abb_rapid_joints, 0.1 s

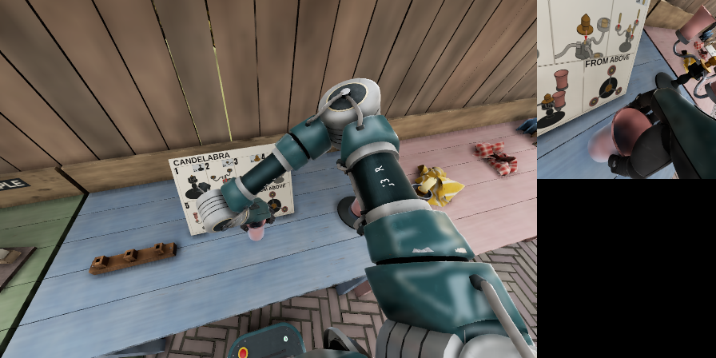R joints 102 16 -121 119 -105 95 -16, 425 -49 141, 0 0 -100, 49 -87 0, 54, tips 15 14 124, 21 82 125, 4 83 125, -13 78 122, -28 80 110. Torso joints 760. Base. Camera 132 -21 661, 66 -17 -74, -25 -97 0
MoveAbsJ [101.6,15.7,-121.4,118.5,-104.9,95.5,-16.3], vmax, fine, tool0;
g_MoveTo 54.3;
Set_thumb [15.3,13.5,124.1];
Set_index [20.9,82.5,125.1];
Set_middle [3.8,83.1,125.5];
Set_ring [-12.8,77.6,121.7];
Set_little [-27.6,79.5,109.5];
Set_torso [760.3];
Set_base [0.0,0.0,0.0];

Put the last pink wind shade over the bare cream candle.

MoveAbsJ [109.8,21.7,-116.9,124.0,-99.0,98.5,-21.2], vmax, fine, tool0;
g_MoveTo 39.3;
Set_thumb [16.3,34.8,120.7];
Set_index [20.9,66.4,123.2];
Set_middle [4.6,72.0,123.5];
Set_ring [-12.8,74.2,121.7];
Set_little [-27.6,76.4,109.4];
Set_base [0.0,0.1,0.0];
